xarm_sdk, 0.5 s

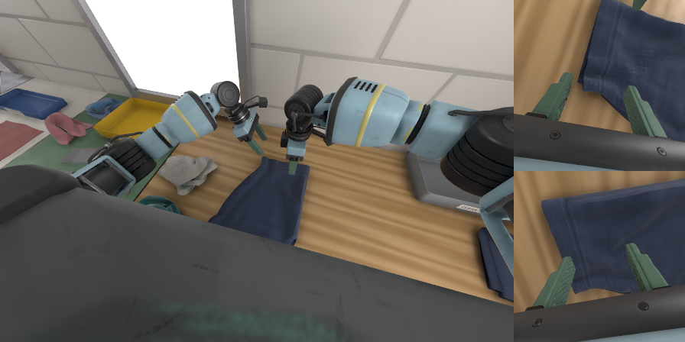R 513 -7 922, -2 -5 -100, -100 -3 2, 64. L 573 114 915, 0 -55 -84, -100 -3 2, 63. Base. Head 15 55. Camera 148 19 1368, 55 15 -82, 26 -97 0
right.set_servo_cartesian([513.2, -6.8, 922.2, 178.7, -3.1, -88.0])
right.set_gripper_position(491)
left.set_servo_cartesian([572.7, 113.9, 914.8, 178.5, -33.3, -87.5])
left.set_gripper_position(490)
base.move(0.0, 0.0, 0.0)
head.move(14.9, 55.1)

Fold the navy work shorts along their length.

right.set_servo_cartesian([567.7, -54.7, 894.7, 179.8, -9.8, -92.1])
right.set_gripper_position(453)
left.set_servo_cartesian([570.3, 78.5, 889.9, 179.8, -41.8, -92.4])
left.set_gripper_position(452)
base.move(-0.1, 0.0, 0.0)
head.move(14.8, 55.0)
